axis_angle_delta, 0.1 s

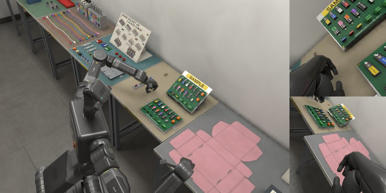R 412 -400 152, 0 0 -100, 71 71 0, 5, tips 18 32 107, 18 61 108, 7 44 75, -10 40 66, -21 39 59. L 548 318 41, 0 0 -100, -97 -25 0, 9, tips 18 -30 106, 18 -64 108, 7 -43 74, -10 -40 66, -21 -39 60. Base. Camera -55 -916 1346, 29 65 -70, 93 -36 5

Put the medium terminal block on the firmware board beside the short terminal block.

right position: 0.0 0.0 0.0; rotation: 0.45 0.89 0.06 0.1; gripper: 0.6; thumb: 0.0 0.0 0.0; index: 0.0 0.0 0.0; middle: -0.1 -0.1 0.0; ring: 0.0 -0.1 0.1; little: 0.0 0.0 0.0
left position: 1.0 6.7 0.0; rotation: 0.01 0.04 -1.00 1.0; thumb: 0.0 0.0 0.0; index: 0.0 0.0 0.0; middle: 0.0 0.0 0.0; ring: 0.0 0.0 0.0; little: 0.0 0.0 0.0
base: 0.0 0.0 0.0
